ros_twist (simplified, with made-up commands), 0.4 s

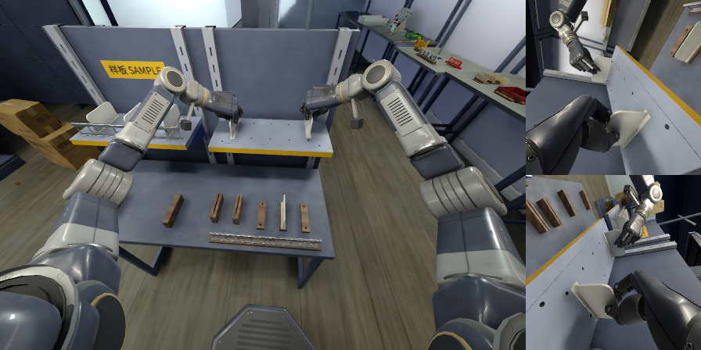R 714 -111 356, 59 7 -80, 3 99 12, 0, tips 16 39 124, 26 51 126, 7 53 125, -10 43 56, -22 42 51. L 707 164 329, 58 -10 -81, 0 99 -12, 0, tips 12 -39 124, 22 -51 125, 2 -52 125, -10 -43 56, -22 -41 51. Base. Camera 112 6 686, 67 6 -74, 8 -100 0

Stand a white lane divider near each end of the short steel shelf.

right_twist: {linear: {x: -0.006, y: -0.007, z: -0.010}, angular: {x: -0.08, y: 0.01, z: 0.22}}
right_gripper: {position: 0.000}
right_thumb: {thumb_x: 0.000, thumb_y: 0.000, thumb_z: 0.000}
right_index: {index_x: 0.001, index_y: 0.004, index_z: 0.004}
right_middle: {middle_x: 0.000, middle_y: 0.000, middle_z: 0.000}
right_ring: {ring_x: 0.000, ring_y: 0.000, ring_z: 0.000}
right_little: {little_x: 0.000, little_y: 0.000, little_z: 0.000}
left_twist: {linear: {x: 0.000, y: 0.000, z: 0.000}, angular: {x: 0.00, y: 0.00, z: 0.00}}
left_gripper: {position: 0.000}
left_thumb: {thumb_x: 0.000, thumb_y: 0.000, thumb_z: 0.000}
left_index: {index_x: 0.000, index_y: 0.000, index_z: 0.000}
left_middle: {middle_x: 0.000, middle_y: 0.000, middle_z: 0.000}
left_ring: {ring_x: 0.000, ring_y: 0.000, ring_z: 0.000}
left_little: {little_x: 0.000, little_y: 0.000, little_z: 0.000}
cmd_vel: {linear: {x: 0.000, y: 0.000}, angular: {z: 0.000}}
